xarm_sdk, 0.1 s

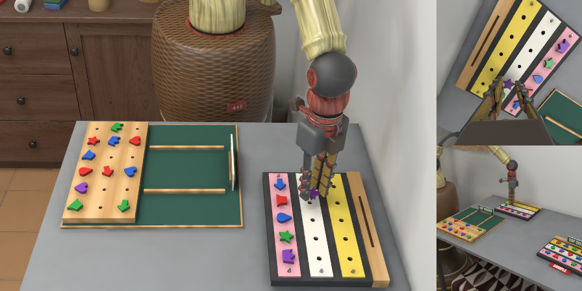R 688 -29 70, -1 0 -100, 26 -97 0, 28. Base. Camera 1393 -511 871, -72 28 -64, 35 94 1
arm.set_servo_cartesian([687.7, -29.0, 69.9, 179.9, 0.5, 14.9])
arm.set_gripper_position(182)
base.move(0.0, 0.0, 0.0)

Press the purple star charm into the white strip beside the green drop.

arm.set_servo_cartesian([687.7, -29.9, 65.8, 180.1, 0.2, 14.8])
arm.set_gripper_position(124)
base.move(0.1, 0.0, 0.0)
